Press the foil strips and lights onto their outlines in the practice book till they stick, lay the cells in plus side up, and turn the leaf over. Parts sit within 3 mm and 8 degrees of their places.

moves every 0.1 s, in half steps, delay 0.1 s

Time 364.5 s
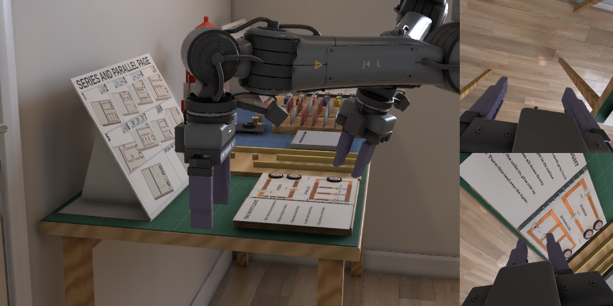C514 R556595581472594519424466556034e602526654 L493583484500600500520500598094e581531503

R498512402505428518500
R498516404503430518500
R500522408501434518500
R499528414499440516500
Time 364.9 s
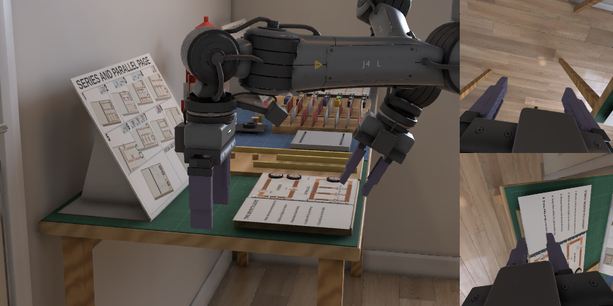C514 R555598560452588504412452508034e579519643 L493583484500600500520500598094e581531503

R500538440500456510500
R499546464498472506500
R497544484
R490534496
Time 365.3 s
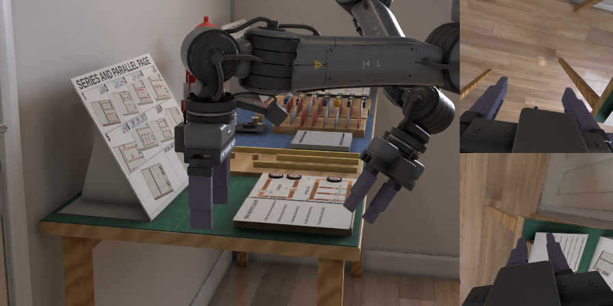C514 R555607547446583486420444478034e568513629 L493583484500600500520500598094e581531503

R494518500500500500500
hold
hold
R500500500
